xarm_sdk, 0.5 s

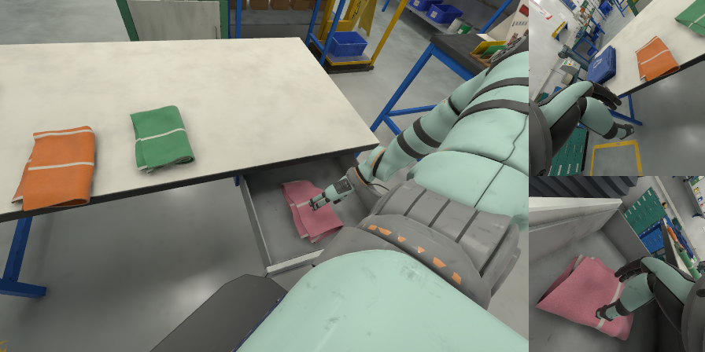R 185 -447 727, 5 -2 -100, 42 91 0, 63, tips 12 2 105, 17 77 106, 3 77 106. L 430 239 1003, 0 0 -100, -100 0 0, 40, tips 13 -13 104, 18 -65 105, 3 -66 105. Base. Head -43 49. Camera 140 -54 1307, 34 -45 -83, -67 -73 12
right.set_servo_cartesian([184.6, -447.3, 726.8, 180.0, 3.0, 155.0])
right.set_gripper_position(665)
right.move_thumb(12.4, 1.6, 104.8)
right.move_index(17.5, 77.5, 105.6)
right.move_middle(3.0, 77.1, 105.7)
left.set_servo_cartesian([430.5, 238.9, 1002.5, 179.9, -0.1, -90.1])
left.set_gripper_position(421)
left.move_thumb(12.7, -12.9, 104.3)
left.move_index(17.5, -65.2, 105.0)
left.move_middle(3.4, -65.7, 105.1)
base.move(0.0, 0.0, 0.0)
head.move(-43.0, 48.8)

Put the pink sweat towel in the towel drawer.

right.set_servo_cartesian([157.5, -434.8, 701.5, 179.9, -4.9, 155.0])
right.set_gripper_position(664)
right.move_thumb(12.5, 1.6, 104.9)
right.move_index(18.0, 77.2, 105.7)
right.move_middle(2.5, 77.7, 106.3)
left.set_servo_cartesian([430.5, 238.7, 1002.5, 179.9, -0.2, -90.1])
left.move_thumb(13.1, -12.5, 104.7)
left.move_index(17.8, -66.1, 105.6)
left.move_middle(3.5, -66.0, 104.8)
head.move(-42.9, 48.8)
